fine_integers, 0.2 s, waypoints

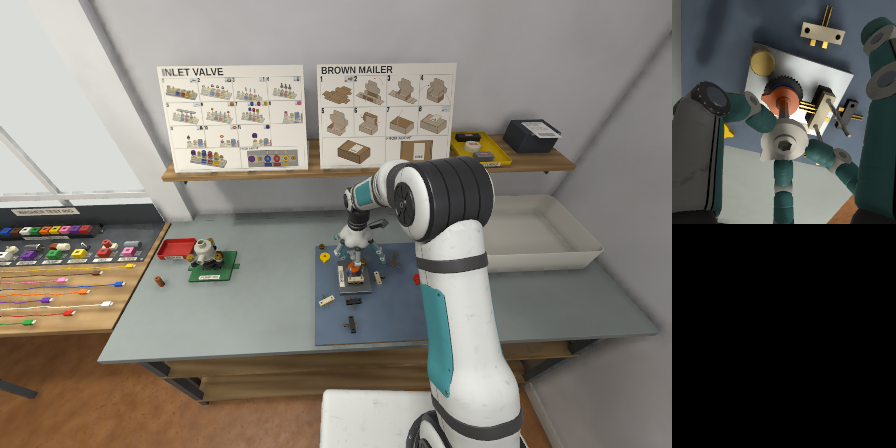R 602 134 130, -1 -1 -100, -85 53 0, 36, tips 0 -24 133, 93 -30 143, 16 22 133, -16 21 132, -100 -32 140. Base. Camera 24 189 857, 71 1 -71, 2 -100 0
60176,13379,12986,15160,-27402,113,3597,0,-2435,13317,9305,-3033,14277,1576,2205,13286,-1601,2113,13249,-9955,-3238,14026,0,0,0

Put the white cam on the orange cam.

60162,13371,11982,15158,-27401,111,2070,0,-2089,13138,9316,-3032,14269,1453,1899,13153,-1465,1830,13122,-10155,-3314,13932,-14,4,0
